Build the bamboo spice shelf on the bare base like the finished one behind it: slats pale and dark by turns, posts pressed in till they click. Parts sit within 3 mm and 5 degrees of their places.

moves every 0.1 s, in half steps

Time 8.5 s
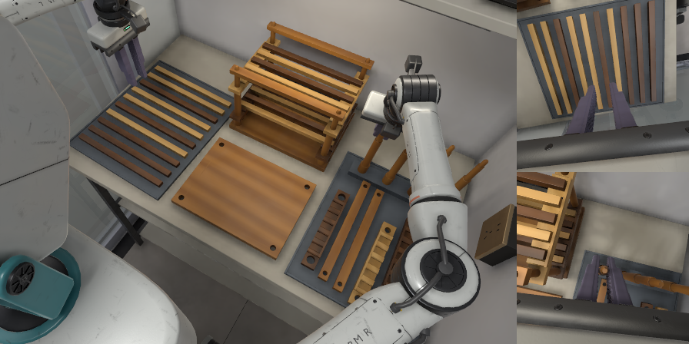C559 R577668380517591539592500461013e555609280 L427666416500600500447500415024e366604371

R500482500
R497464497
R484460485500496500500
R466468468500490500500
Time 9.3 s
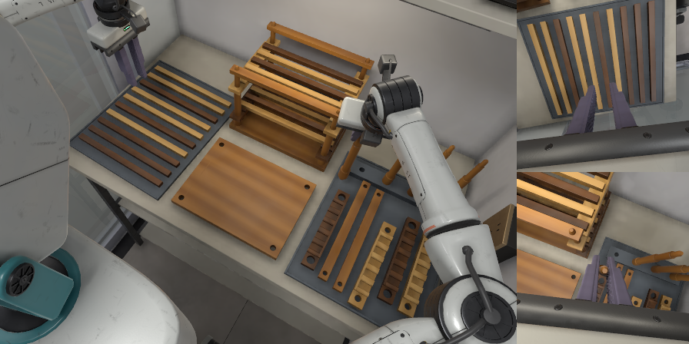C559 R556658369511590541597499475013e560602267 L426666416500600500447500415024e366604371

R395496497499480501500
R394498514499480501500
R398500527499480501500
R402502537500480500500
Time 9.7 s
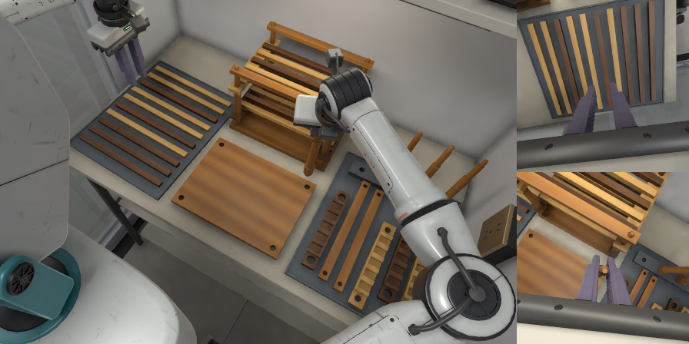C559 R534657373505591542600499490013e557600273 L427666416500600500447500415024e366604371

R404502546501480501500
R407502549501480501500e459492559
R409502552500480500500
R408500553500482500500
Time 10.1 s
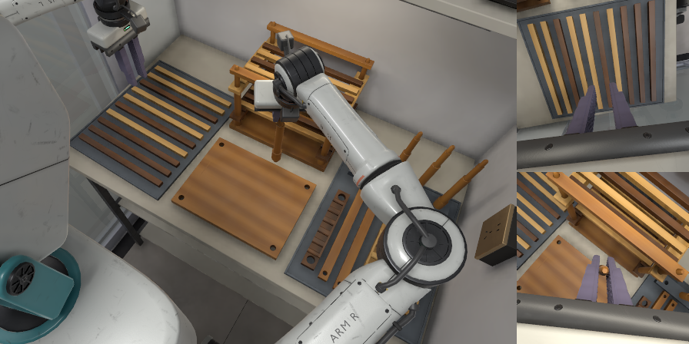C559 R515658382499591542600499503013e548599286 L427666416500600500447500415024e366604371

R408502553501486501500
R411500550503490500500
R416502544501494499500
R423506537
